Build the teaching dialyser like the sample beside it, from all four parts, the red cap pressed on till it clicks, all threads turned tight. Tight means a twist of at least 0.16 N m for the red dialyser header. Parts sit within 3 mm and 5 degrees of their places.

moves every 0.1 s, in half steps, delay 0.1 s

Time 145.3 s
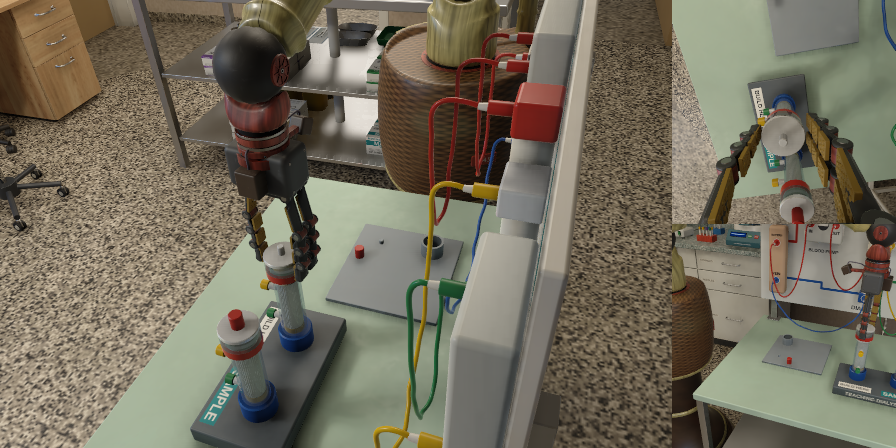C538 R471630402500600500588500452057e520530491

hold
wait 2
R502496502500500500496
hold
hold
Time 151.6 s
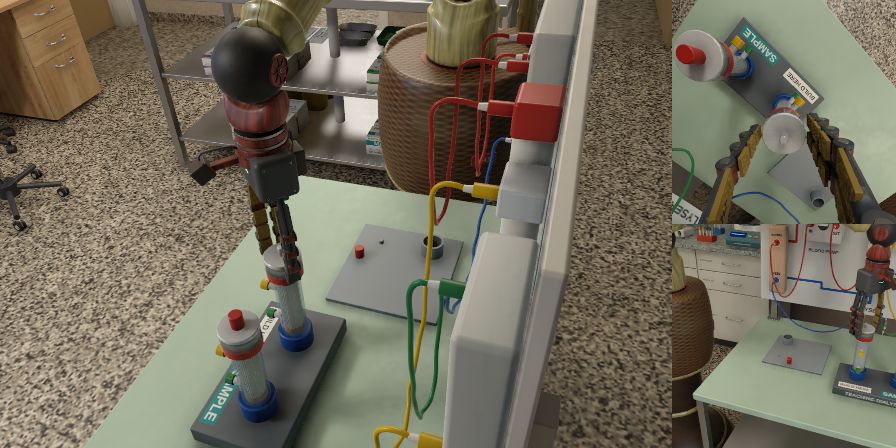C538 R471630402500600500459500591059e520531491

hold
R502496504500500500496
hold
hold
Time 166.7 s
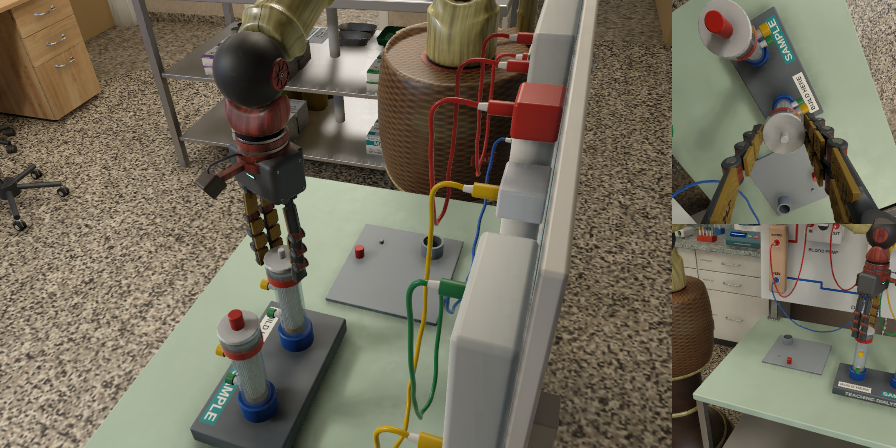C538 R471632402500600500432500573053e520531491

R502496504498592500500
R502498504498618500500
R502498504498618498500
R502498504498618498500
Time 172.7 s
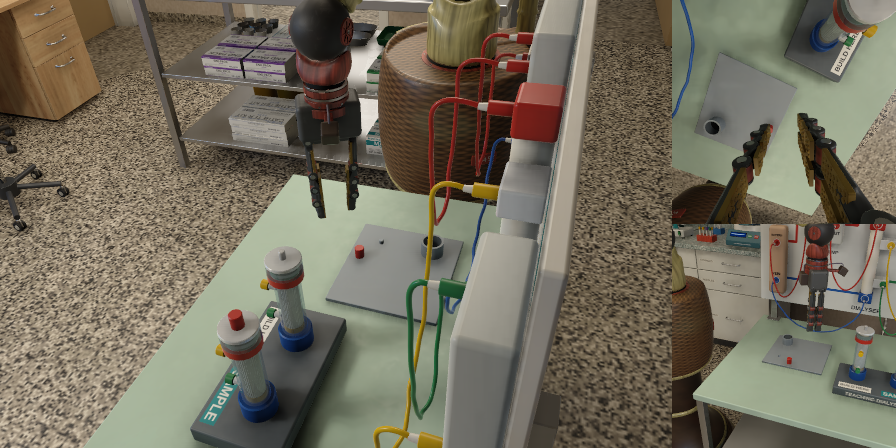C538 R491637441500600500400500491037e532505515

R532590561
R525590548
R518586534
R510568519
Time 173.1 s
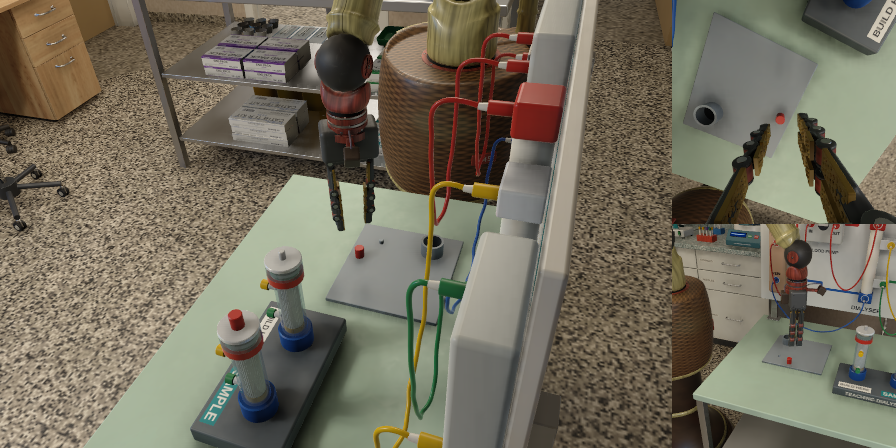C538 R497655453500600501400500491037e532508514

R505548510498500500500
R502528504
hold
R500498502
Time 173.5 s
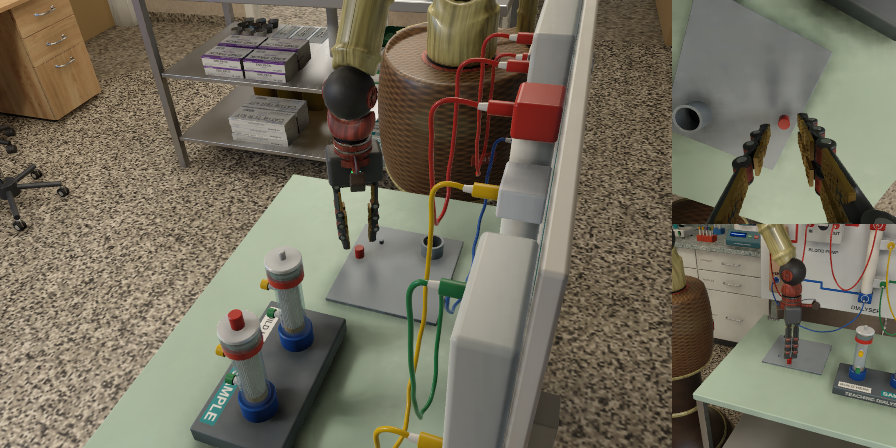C538 R498667455500600500400500491037e529514511

hold
hold
R502516502
R502532504
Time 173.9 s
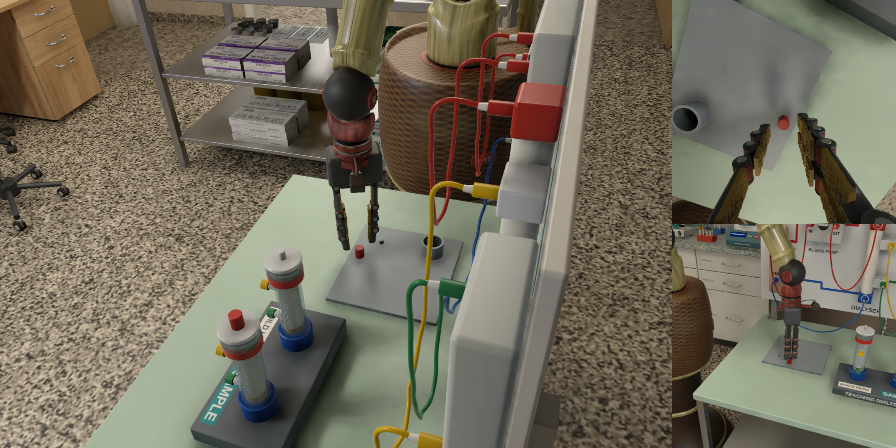C538 R498667455500600500400500491037e529514511

R503536506
R500524502
R502512502
hold
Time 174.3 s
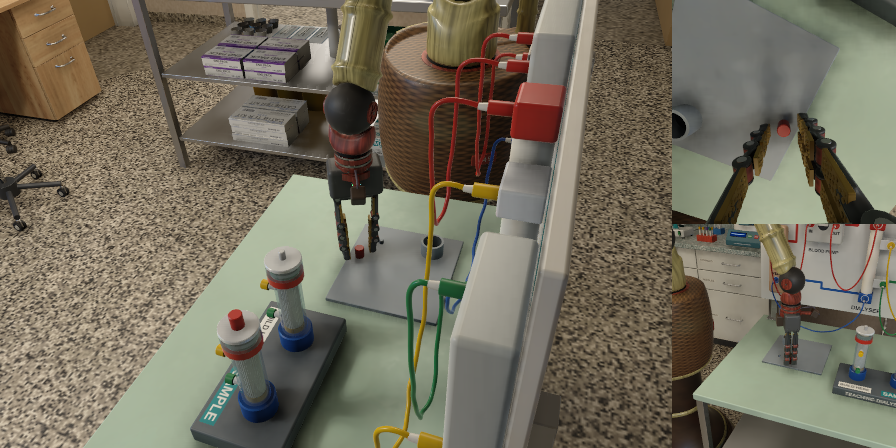C538 R498673456500600500400500491037e528518508

hold
R500494502500500500463
hold
hold
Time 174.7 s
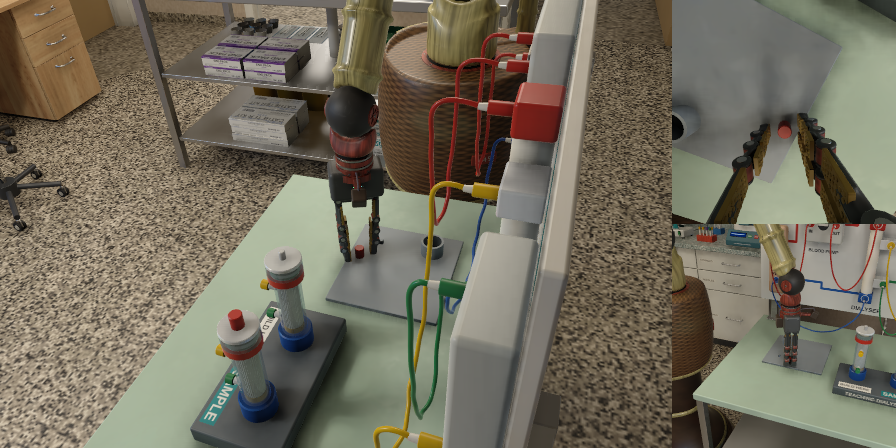C538 R498674456500600500400500491037e528519507

hold
hold
hold
hold
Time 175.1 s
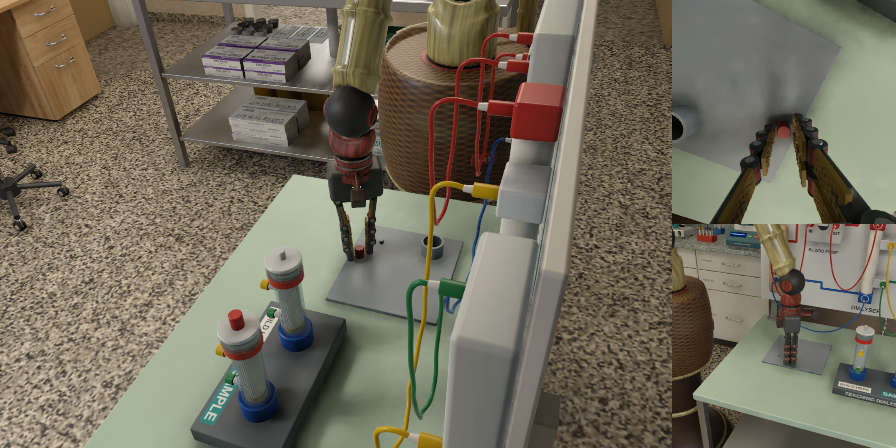C538 R498674456500600500400500491020e528519507

hold
hold
hold
hold
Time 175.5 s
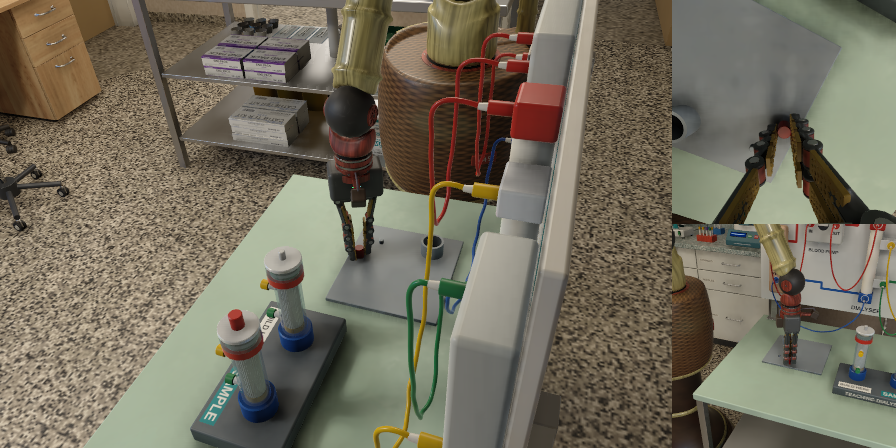C538 R498674456500600500400500491016e528519507

hold
R502466502
R500432498
R495400486
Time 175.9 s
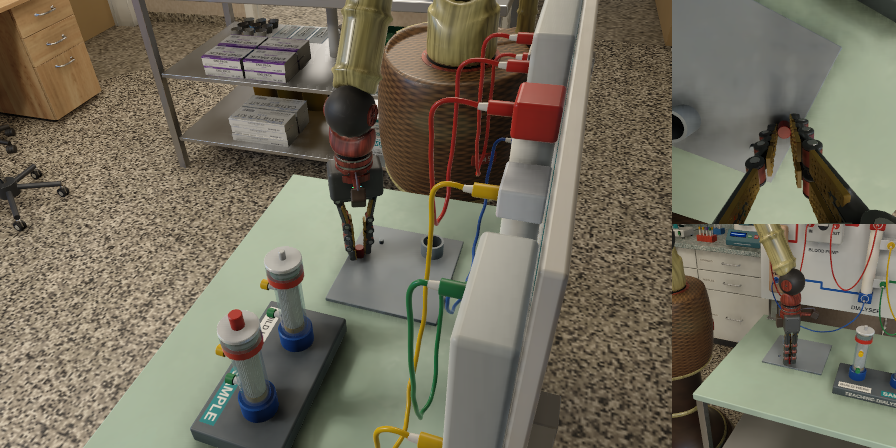C538 R498673456500600501400500491016e528518508

R490392479
R482392464
R477398454
R470404443
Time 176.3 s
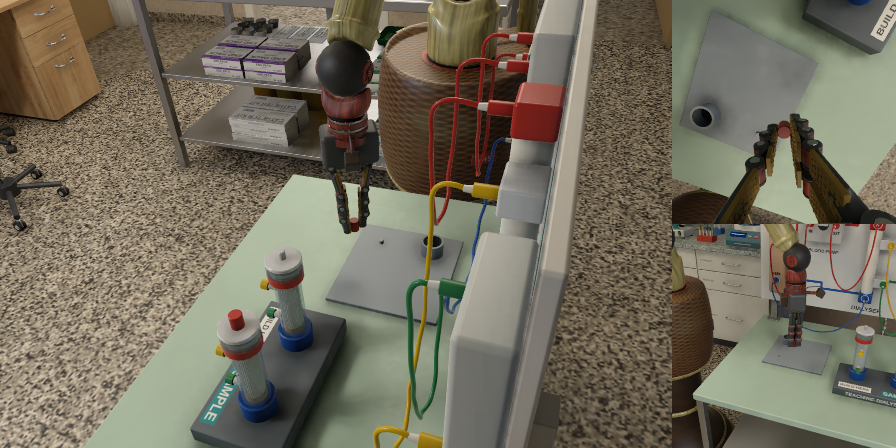C538 R496653451500600500400500491016e532508515

R467410435
R465416429
R464424425
R460430422
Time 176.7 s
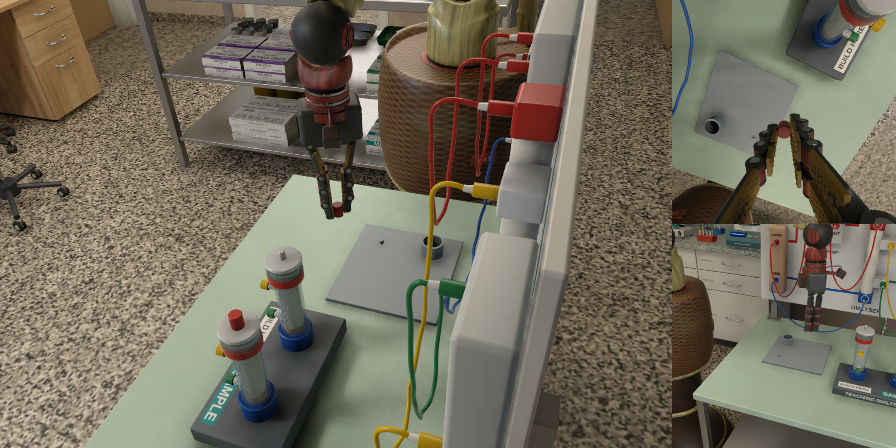C538 R489635438500600501400501491016e531506513

R460436418
R457442414
R457448414
R460460418
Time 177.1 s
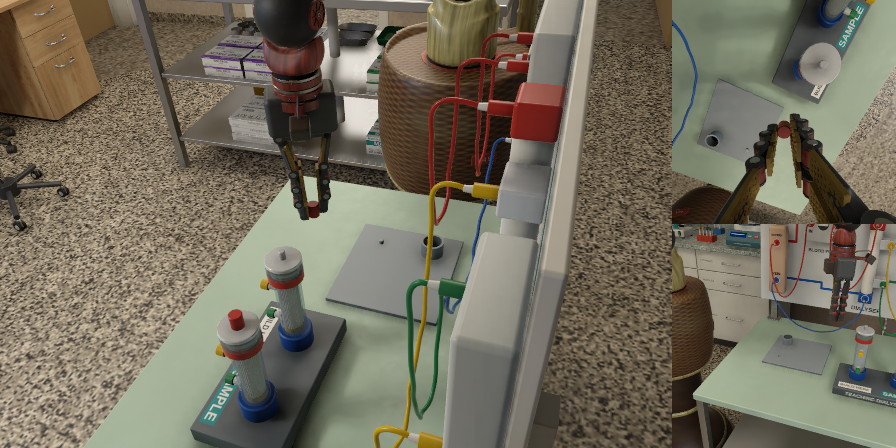C538 R481622421501600501400501491016e527512505

R462472423
R472492441
R480508458
R490518479
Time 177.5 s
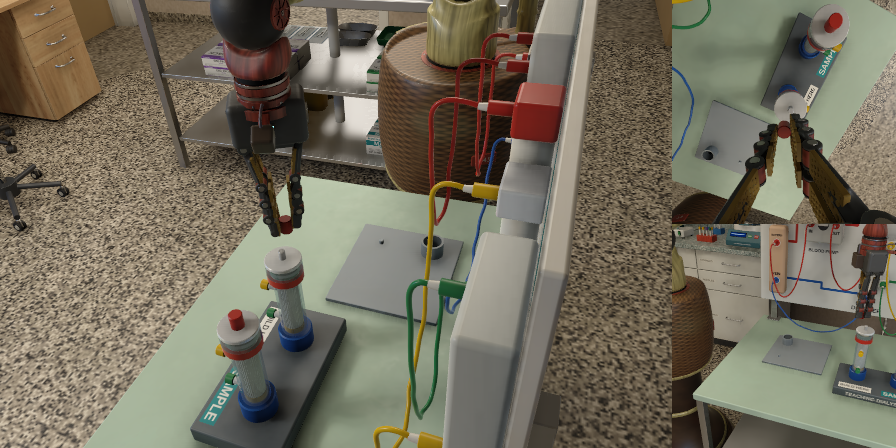C538 R473617405501600501400501491016e522523495

R497516494
R502508502
hold
hold
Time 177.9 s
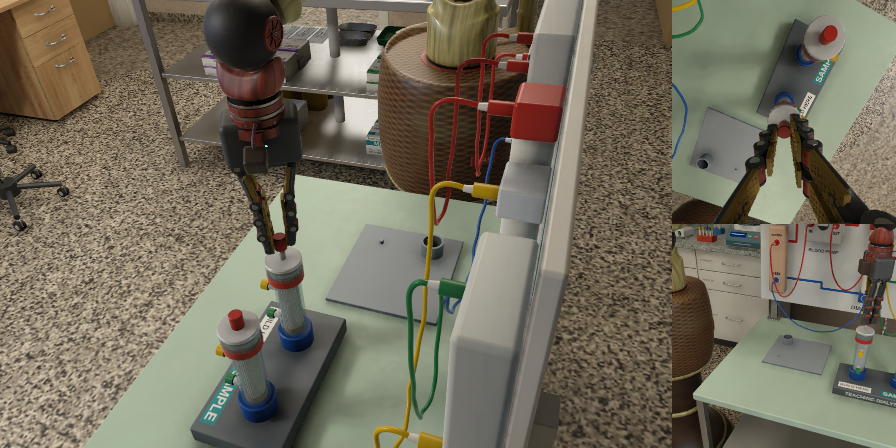C538 R471620402500600500400500491016e521527492

hold
hold
hold
R500498504
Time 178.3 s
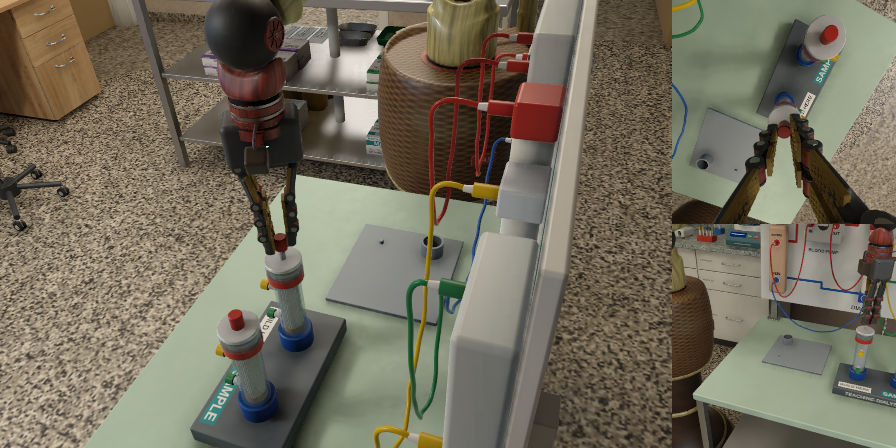C538 R471621402500600500400500491016e521527492

R501500506
R501502506
R502502504
R502502504
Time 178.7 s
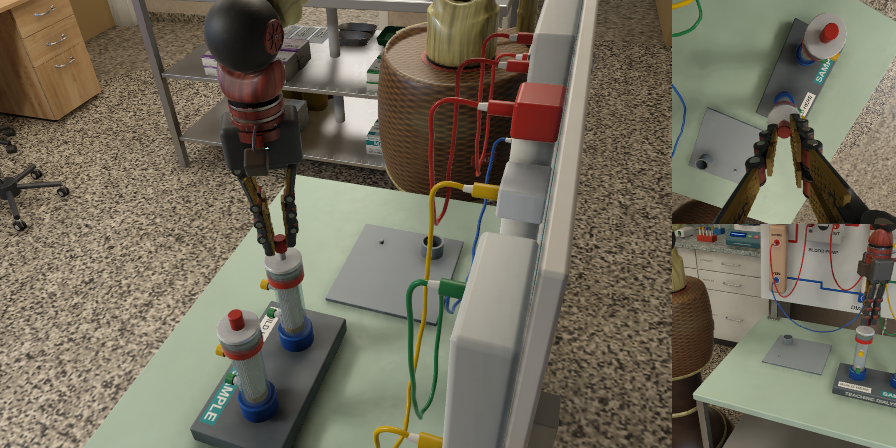C538 R471621402500600500400500491016e520527492

R502504504
R502504504
R502504504
R502504504
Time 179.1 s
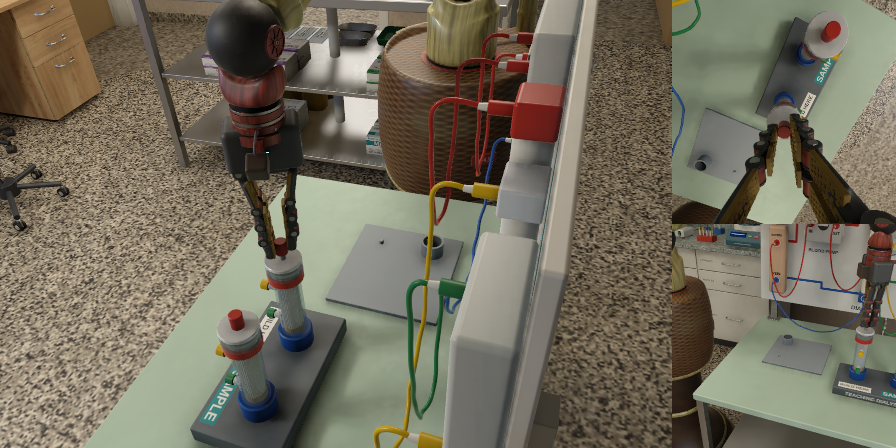C538 R471623402500600500400500491016e520528492

R502506504
hold
hold
hold
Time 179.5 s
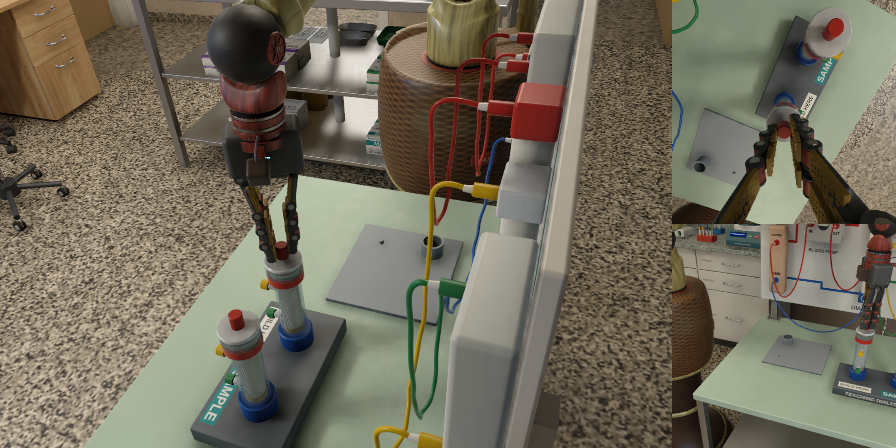C538 R471624402500600500400500491016e520528492

R502502504
R502510504
R503514506
R505516506
R505522508
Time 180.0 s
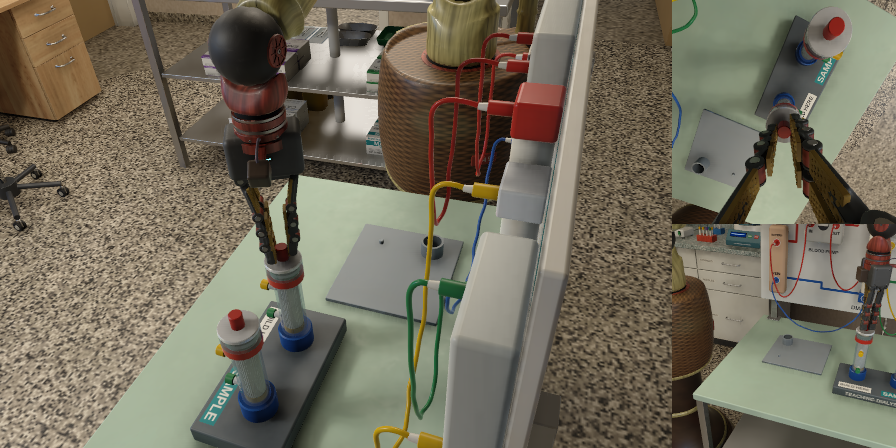C538 R471625402500600500400500491016e520529492

R505528508
R505534508
R505538510
hold
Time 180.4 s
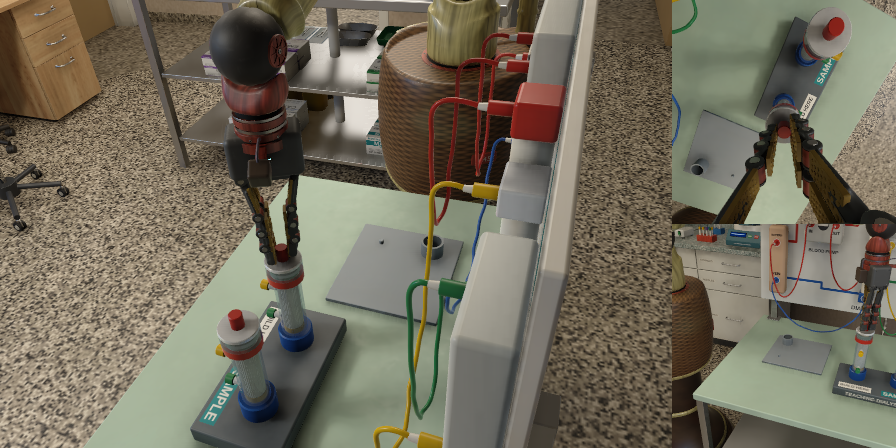C538 R471626402500600499400500491016e520529492

R507538509
hold
hold
R505530510
R505520508
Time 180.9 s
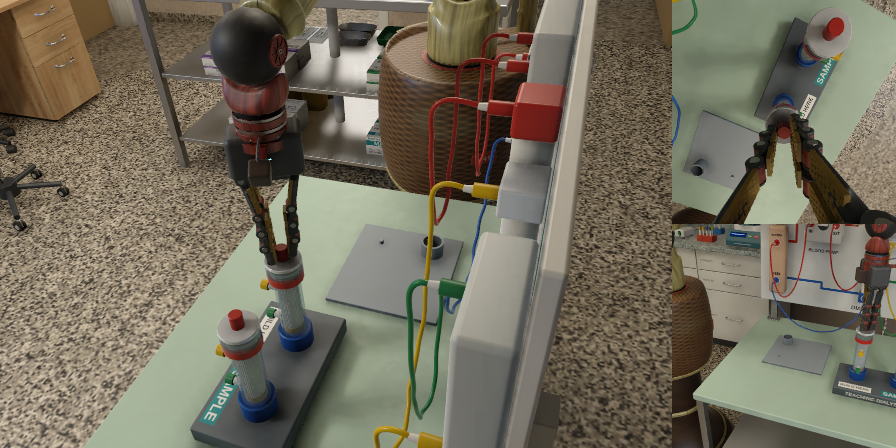C538 R471626402500600498400500491016e520529491

R505512508506500499500
R505504506
R503496506
R502490504502500500500
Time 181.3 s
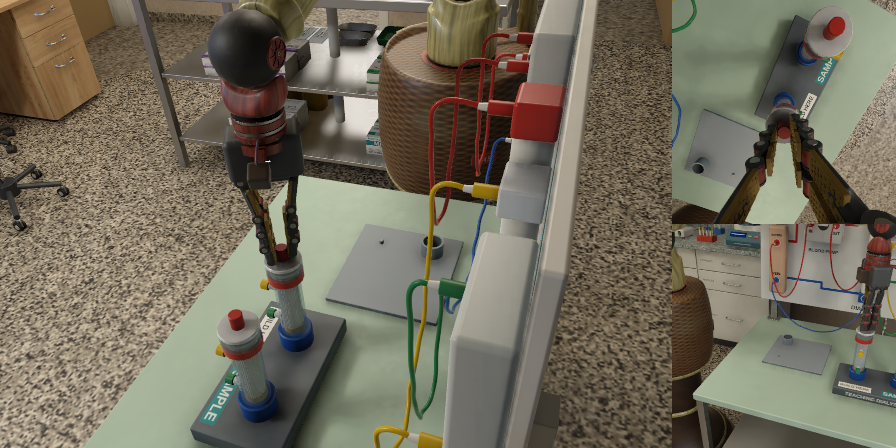C538 R471626402500600501400500491016e520530491

hold
hold
R502490504500500502514
hold
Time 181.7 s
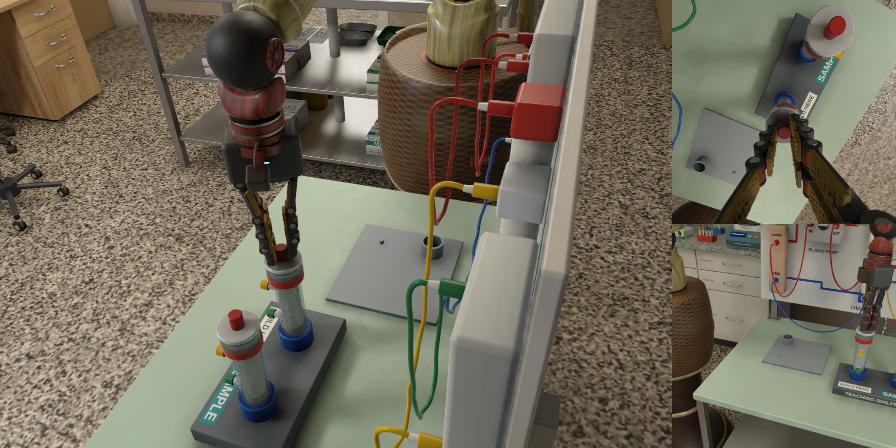C538 R471626402501600502400501491016e520530491

hold
hold
hold
R503494506500500500500
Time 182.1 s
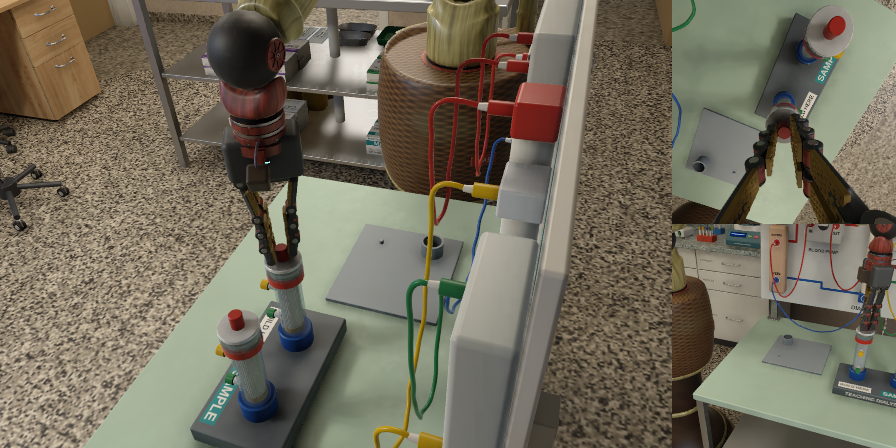C538 R471625402500600502400500491019e520529491

R502500504
hold
R502494502500500500540
R502470504500500500540
